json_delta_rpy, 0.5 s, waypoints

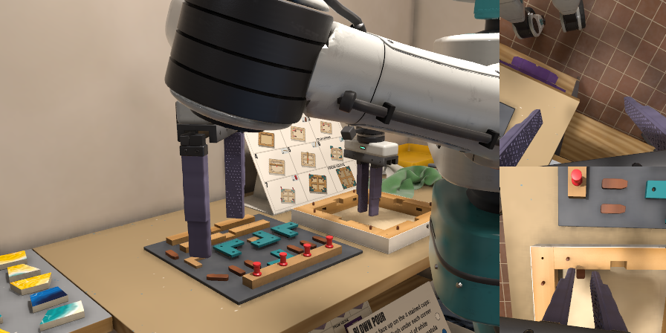R 243 -468 78, 0 0 -100, 74 -67 0, 24. L 405 151 241, 0 0 -100, 0 100 0, 128. Base. Camera 206 727 458, 26 -94 -23, -97 -26 -2

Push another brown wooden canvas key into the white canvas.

{"right": {"position": {"x": 48.9, "y": 42.0, "z": 0.5}, "rotation": {"roll": -0.1, "pitch": 0.2, "yaw": -34.4}}, "left": {"position": {"x": 0.3, "y": -0.3, "z": 0.3}}, "base": {"forward": 0.0, "left": 0.1, "turn_left": 0.0}}
